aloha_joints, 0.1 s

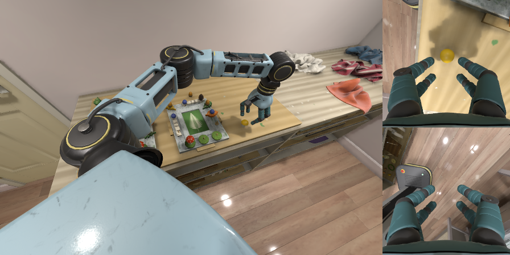R joints 101 105 -89 132 -85 100 -74, 308 -399 969, 0 0 -100, 19 -98 0, 40, tips 18 -28 131, 19 28 131, -19 28 131, -19 -28 131. L joints 93 28 -94 74 93 -89 -55, 556 142 922, -1 0 -100, 19 98 0, 42, tips 19 29 131, 19 -29 131, -19 -29 131, -19 29 131. Torso joints 653. Base. Head 46 53. Camera 105 51 1344, 41 43 -80, 72 -69 0
[1.616, 0.495, -1.633, 1.300, 1.625, -1.551, -0.954, 0.38, 0.019, 0.029, 0.131, 0.019, -0.029, 0.131, -0.019, -0.029, 0.131, -0.019, 0.029, 0.131, 1.762, 1.840, -1.553, 2.301, -1.476, 1.750, -1.288, 0.36, 0.018, -0.028, 0.131, 0.019, 0.028, 0.131, -0.019, 0.028, 0.131, -0.019, -0.028, 0.131, 0.653, 0.000, 0.000, 0.000, 0.804, 0.929]

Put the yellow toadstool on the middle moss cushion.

[1.612, 0.494, -1.635, 1.299, 1.614, -1.540, -0.953, 0.38, 0.019, 0.029, 0.131, 0.019, -0.029, 0.131, -0.019, -0.030, 0.131, -0.019, 0.030, 0.131, 1.762, 1.840, -1.554, 2.301, -1.475, 1.750, -1.289, 0.36, 0.018, -0.028, 0.131, 0.019, 0.028, 0.131, -0.019, 0.028, 0.131, -0.019, -0.028, 0.131, 0.653, 0.000, 0.000, 0.000, 0.802, 0.929]
